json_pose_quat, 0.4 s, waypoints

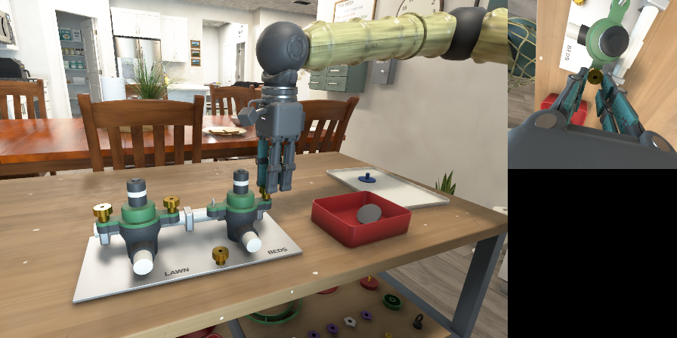R 624 103 918, 0 0 -100, 99 -15 0, 24. Camera 221 424 1105, 79 -53 -31, -55 -83 4
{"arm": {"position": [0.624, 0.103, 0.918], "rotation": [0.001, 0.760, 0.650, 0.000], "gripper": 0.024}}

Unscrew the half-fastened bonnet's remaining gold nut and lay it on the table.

{"arm": {"position": [0.635, 0.106, 0.918], "rotation": [0.001, 0.444, 0.896, 0.000], "gripper": 0.019}}
